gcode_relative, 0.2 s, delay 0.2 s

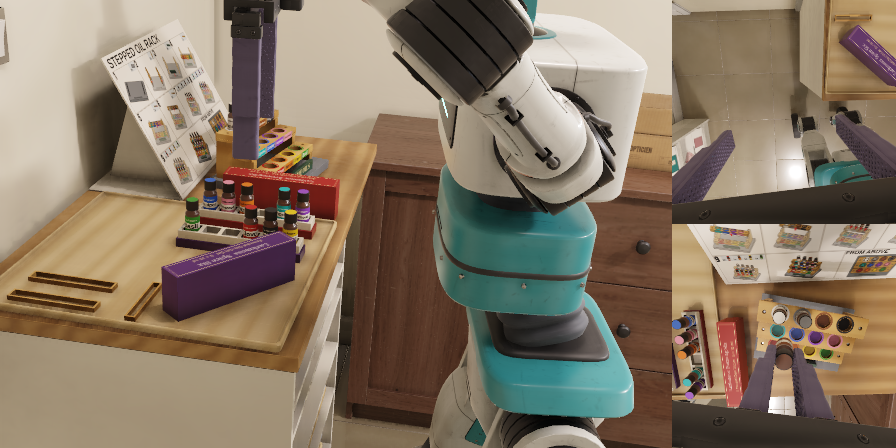R 468 -525 244, 0 1 -100, -30 -95 -1, 20. L 369 239 368, 0 0 -100, 0 -100 0, 128. Base. Camera 267 1065 631, 1 -91 -41, -100 -4 6

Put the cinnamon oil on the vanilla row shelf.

T1 G91 G1 X2.3 Y-22.4 Z-17.3 A0.0 B0.0 C0.0 S8.6
